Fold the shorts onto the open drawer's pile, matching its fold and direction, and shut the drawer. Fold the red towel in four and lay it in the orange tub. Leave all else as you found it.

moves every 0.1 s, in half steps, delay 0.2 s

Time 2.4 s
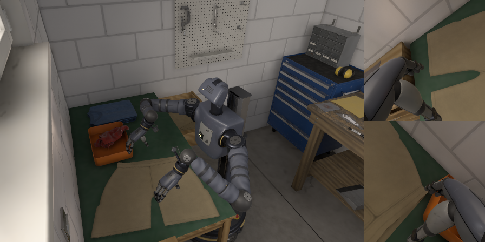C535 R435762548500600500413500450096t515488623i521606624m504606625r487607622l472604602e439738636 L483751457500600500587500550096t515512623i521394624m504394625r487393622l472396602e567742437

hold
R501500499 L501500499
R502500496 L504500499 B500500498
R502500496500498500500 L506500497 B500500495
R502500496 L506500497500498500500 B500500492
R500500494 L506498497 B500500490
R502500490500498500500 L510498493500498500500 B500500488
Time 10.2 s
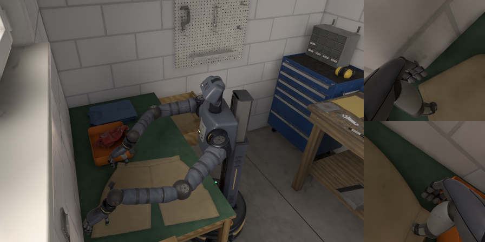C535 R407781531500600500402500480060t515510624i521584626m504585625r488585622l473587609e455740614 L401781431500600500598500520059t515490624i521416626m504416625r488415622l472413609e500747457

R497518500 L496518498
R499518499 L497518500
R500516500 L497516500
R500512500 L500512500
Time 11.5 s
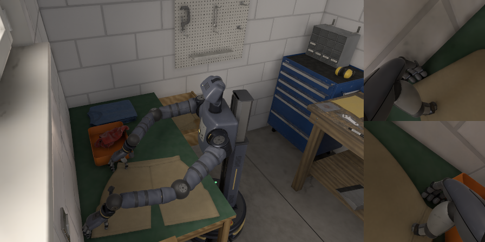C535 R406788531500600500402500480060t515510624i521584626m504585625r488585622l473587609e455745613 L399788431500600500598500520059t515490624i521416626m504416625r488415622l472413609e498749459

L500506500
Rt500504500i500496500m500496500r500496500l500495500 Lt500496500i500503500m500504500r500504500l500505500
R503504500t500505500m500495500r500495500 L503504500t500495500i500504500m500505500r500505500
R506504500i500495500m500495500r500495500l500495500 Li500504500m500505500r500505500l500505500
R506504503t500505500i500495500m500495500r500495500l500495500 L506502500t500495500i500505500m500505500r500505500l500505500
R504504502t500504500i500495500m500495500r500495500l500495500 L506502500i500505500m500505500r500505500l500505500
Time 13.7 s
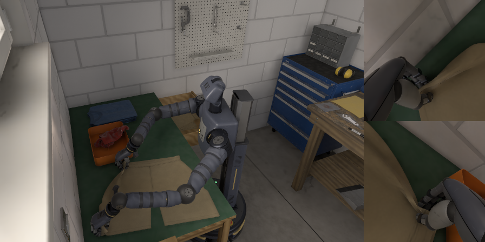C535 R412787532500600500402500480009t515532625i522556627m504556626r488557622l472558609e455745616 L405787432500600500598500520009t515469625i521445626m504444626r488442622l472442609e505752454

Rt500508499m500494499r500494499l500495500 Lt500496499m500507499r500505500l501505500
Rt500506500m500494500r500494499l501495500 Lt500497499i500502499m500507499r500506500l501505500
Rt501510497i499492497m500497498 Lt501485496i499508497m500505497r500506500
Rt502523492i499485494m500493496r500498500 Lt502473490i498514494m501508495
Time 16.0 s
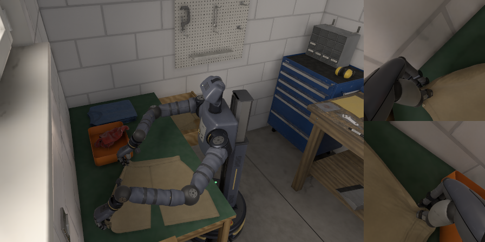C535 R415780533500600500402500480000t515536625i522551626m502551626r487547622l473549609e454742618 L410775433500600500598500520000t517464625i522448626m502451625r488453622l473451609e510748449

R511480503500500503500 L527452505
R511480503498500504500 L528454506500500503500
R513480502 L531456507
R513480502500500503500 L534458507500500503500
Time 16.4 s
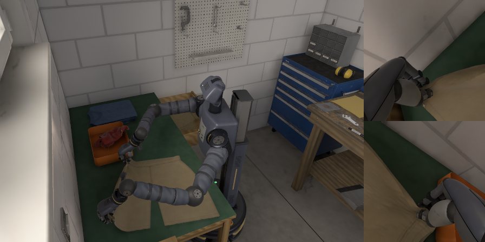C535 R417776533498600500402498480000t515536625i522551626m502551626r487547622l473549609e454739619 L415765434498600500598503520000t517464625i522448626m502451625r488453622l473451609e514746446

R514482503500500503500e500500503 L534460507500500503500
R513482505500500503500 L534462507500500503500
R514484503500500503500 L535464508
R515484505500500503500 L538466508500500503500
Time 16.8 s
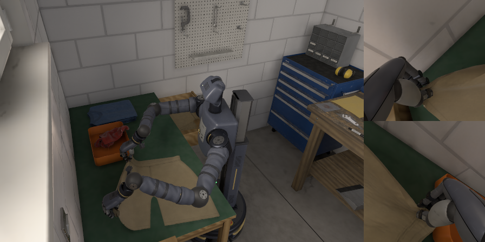C535 R420772534495600499402495480000t515536625i522551626m502551626r487547622l473549609e454738619 L422756435495600499598505520000t517463625i522448626m502451625r488453622l473451609e520743443

R518484505500500503500 L541468508498500504500
R517484503500500503500 L542470510
R517484503500500503500 L541470508500500503500
R515486505500500503500 L541474508
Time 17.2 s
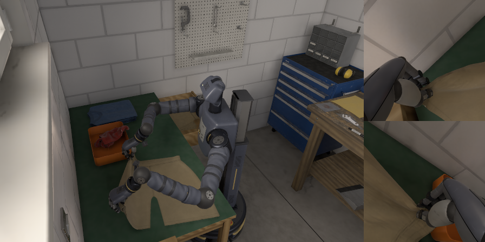C535 R423768534493600499402493480000t515536625i522551626m502551626r487547622l473549609e453737620 L430749437493600498598508520000t517463625i522448626m502451625r488453622l473451609e527742440

R514488503500500503500 L538480508500500503500
R511490503500500503500e498482507 L532484505
R510494502499500501500e498478507 L523488504e524488494
R506496503e500482506 L514492503e516490496
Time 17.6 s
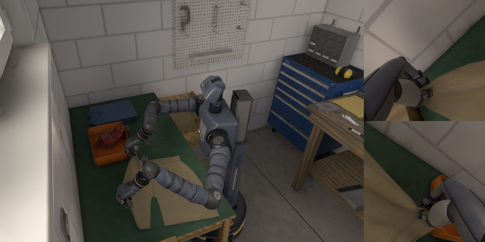C535 R426765535491600499402491480000t515536625i522551626m502551626r487547622l473549609e453736621 L438744439490600498598510520000t517463625i522448626m502451625r488453622l473451609e535740438

Re498488504 L508494503
R501500501
hold
hold
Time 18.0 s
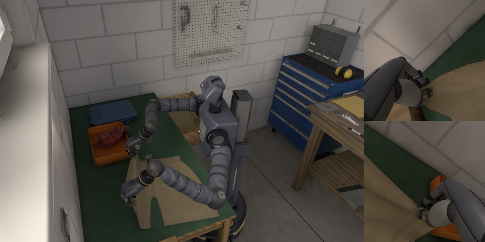C535 R428764536490599498402490480000t515536625i522551626m502551626r487547622l473549609e453732622 L442742439490599498597510520000t517463625i522448626m502451625r488453622l473451609e538738437

hold
hold
hold
hold
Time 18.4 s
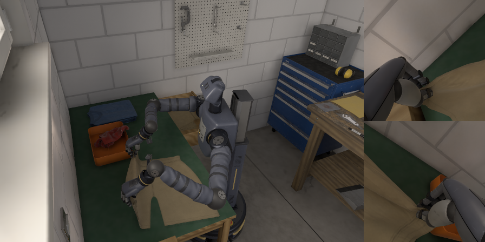C535 R428764535490599498402490480000t515536625i522551626m502551626r487547622l473549609e453732622 L442742439490600498598510520000t517463625i522448626m502451625r488453622l473451609e538738437

hold
hold
hold
B498500500
B488500500
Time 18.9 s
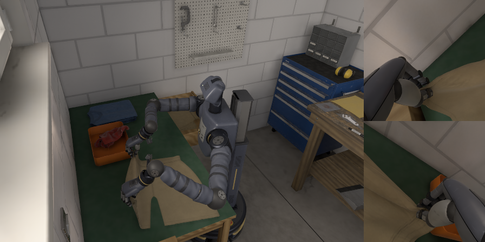C535 R428764535490599498402490480000t515536625i522551626m502551626r487547622l473549609e453732622 L442742439490600498598510520000t517463625i522448626m502451625r488453622l473451609e538738437

B473500500
B459500500
R511492503500500503500 B449500500
B442500500
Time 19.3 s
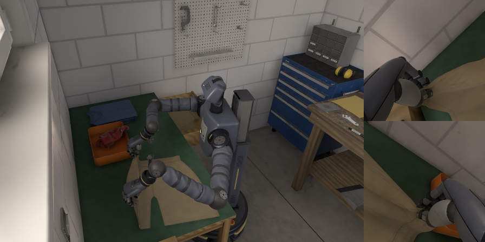C535 R431765536491600498402491480000t515536625i522551626m502551626r487547622l473549609e458732623 L446743440491600498598509520000t517463625i522448626m502451625r488453622l473451609e543738438

B441500499
B446500499
B456500500
B469500500
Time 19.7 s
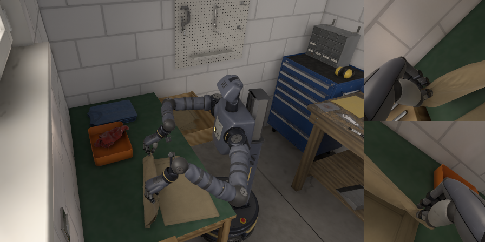C535 R456764540490599498403489480000t515536625i522551626m502551626r487547622l473549609e481732626 L470742444490600498598510520000t517463625i522448626m502451625r488453622l473451609e566738441

L493504498500500500500 B484500500
L492504500
hold
hold
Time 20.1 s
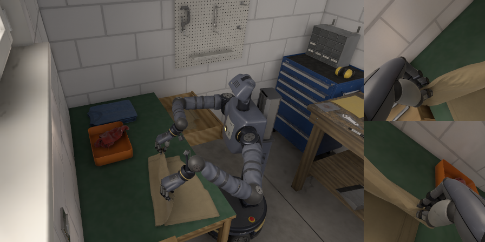C535 R470764542489599498403489481000t515536625i522551626m502551626r487547622l473549609e495732629 L485742446490599498597511520000t517463625i522448626m502451625r488453622l473451609e580738444

hold
hold
hold
hold
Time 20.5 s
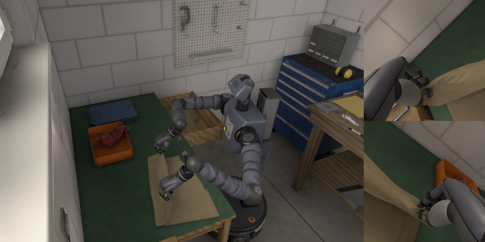C535 R469764542490599498402490481000t515536625i522551626m502551626r487547622l473549609e495732629 L483742446490599498598510520000t517463625i522448626m502451625r488453622l473451609e580738444

hold
hold
hold
hold
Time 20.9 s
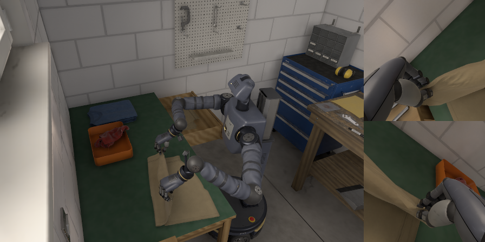C535 R469764542490599498402490480000t515536625i522551626m502551626r487547622l473549609e495732629 L483742446490599498598510520000t517463625i522448626m502451625r488453622l473451609e580738444

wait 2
R501500501 L504498502
R504500502500500503500 L508500503500500503500
R508502503498500504500 L515500505500500506500
R510502505498500507500 L524500508498500507500
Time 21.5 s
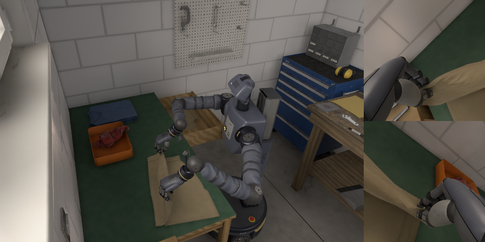C535 R470764542490599498402490480000t515536625i522551626m502551626r487547622l473549609e495732629 L484742446490599498598510520000t517463625i522448626m502451625r488453622l473451609e580738444

R513504507498500510500 L531500509497500508500
R515506508498500510500 L535500511498500510500
R517508506498500510500 L538502511500500511500
R517508506497500511500e498492507 L539504512498500513500
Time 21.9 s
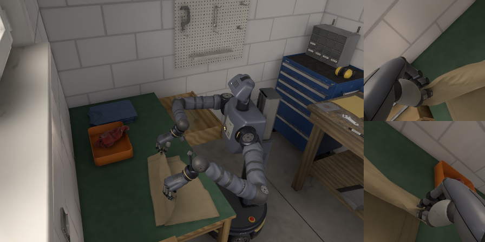C535 R471765543485599497403484481000t515536625i522551626m502551626r487547622l473549609e495732630 L488743448485599497597515520000t517463625i522448626m502451625r488453622l473451609e588737442

R518510508498500513500 L542506513498500513500
R518508508498500513500e500484503 L542506513498500513500
R517510506498500513500e500480503 L542508513498500513500
R515510505498500513500e500484500 L541510511495500513500
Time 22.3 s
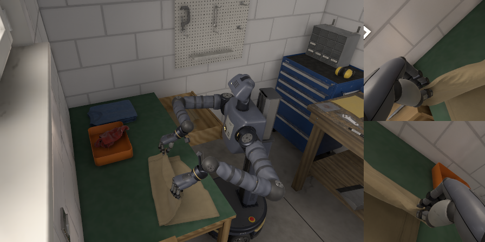C535 R474767544476597495405476481000t515536625i522551626m502551626r487547622l473549609e495731631 L496743450476597495595524519000t517463625i522448626m502451625r488453622l473451609e605729443

R515512505498500513500e500488500 L541514508497500511500
R515512505497500511500e502488493 L541518508498500513500
R515512505497500511500e502486493 L539524507498500513500
R514512503498500513500e502486490 L538526508498500513500
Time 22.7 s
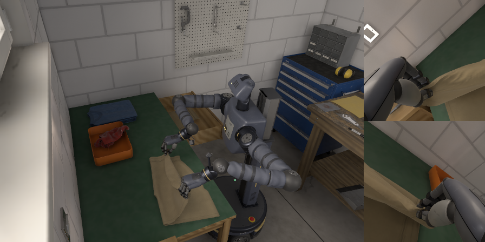C535 R478769545467594494408467481000t515536625i522551626m502551626r487547622l473549609e495728632 L504746452468594493592533519000t517463625i522448626m502451625r488453622l473451609e621718447

R514516503498500513500e502490487 L538532508498500513500
R514514503497500511500e502492487 L538534508497500511500
R514512503497502511500e502488484 L537536507497502511500
R514514503498500513500e502490484 L537538507497502511500
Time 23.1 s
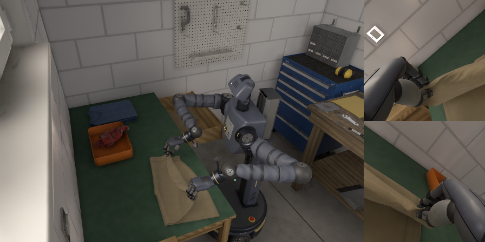C535 R480772546459591492411458482000t515537625i522551626m502551626r487547622l473549609e495726630 L512751454459591491589542518000t517463625i522448626m502451625r488453622l473451609e633713454

R513516502498500513500e503488480 L534540507498500513500
R511516503498500513500e503490480 L531540507500500511500
R511514503497500511500e503492480 L530538505498500510500
R510514502498500510500e505492476 L528538504497500508500
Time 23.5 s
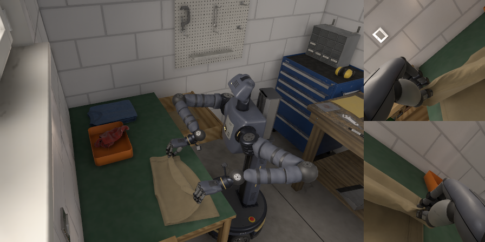C535 R483775546451587490415450483000t516537625i522551626m502551626r487547622l473549609e496723626 L519759455450586490585551517000t517463625i522448626m502451625r488453622l473451609e643719459

R508514503498502510500e505494476 L527540505498500510500
R510516502498500510500e505494476 L527542505498500510500
R508514503498500510500e506494475 L524544505498500510500
R508514503498500510500e506496475 L521544505497500508500
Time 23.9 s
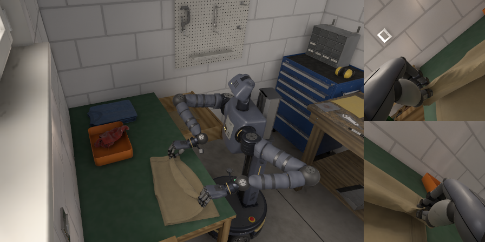C535 R485778547444582489419443484000t516537625i522551626m502550626r487547622l473549609e497722622 L525767456444582489580557516000t517463625i522448626m502450625r488453622l473451609e651730464

R508514503498500510500 L520542503497500508500
R507512502500500508500 L518538502498500507500
R504510502498500507500 L516532502500500506500
R504510502e500522494 L511526503500500506500
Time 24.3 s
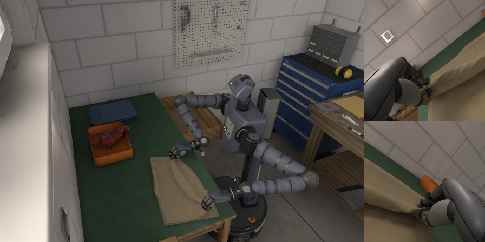C535 R486781547438578488424437485000t516537625i522551626m502550626r487547622l473549609e498721617 L529776457438577487576563515000t517463625i522448626m502450625r488453622l473451609e657744471

R503508500498500504500e497518500 L507520502
L504512502500500503500
R500502500 L503506500
L500502500
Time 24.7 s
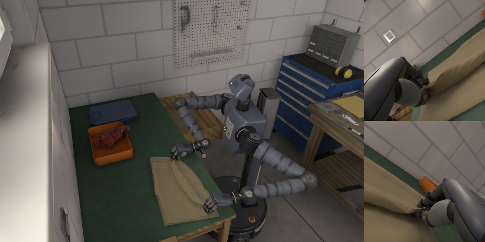C535 R487783547435575487427434485000t516537625i522551626m502550626r487547622l473549609e498725616 L532782457435575487573566515000t517463625i522448626m502450625r488453622l473451609e659751476

hold
hold
hold
hold
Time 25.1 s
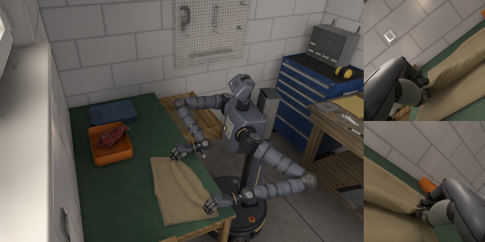C535 R487783547435575487427433485000t516537625i522551626m502550626r487547622l473549609e498725615 L532783457434574487573567515000t517463625i522448626m502450625r488453622l473451609e659753477

Le503504503
Le501514507
hold
Le501516510
Le500520511
